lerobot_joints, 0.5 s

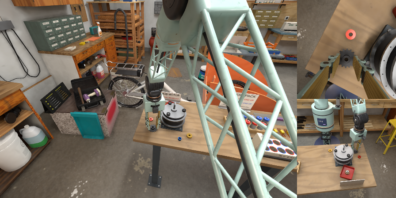R joints -35 44 105 0 31 4, 654 437 31, 0 0 -100, 52 -85 0, 46. Torso joints 148. Base. Camera 61 241 732, 74 29 -60, 36 -93 0
{"j1.pos": -35.0, "j2.pos": 44.1, "j3.pos": 105.3, "j4.pos": 0.0, "j5.pos": 30.8, "j6.pos": 3.7, "grip.pos": 26, "t1.pos": 148.2, "forward.pos": 0.0, "left.pos": 0.0, "turn_left.pos": 0.0}

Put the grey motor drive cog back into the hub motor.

{"j1.pos": -35.1, "j2.pos": 44.1, "j3.pos": 105.4, "j4.pos": 0.0, "j5.pos": 30.5, "j6.pos": 3.7, "grip.pos": 3, "t1.pos": 148.3, "forward.pos": 0.0, "left.pos": 0.1, "turn_left.pos": 0.0}
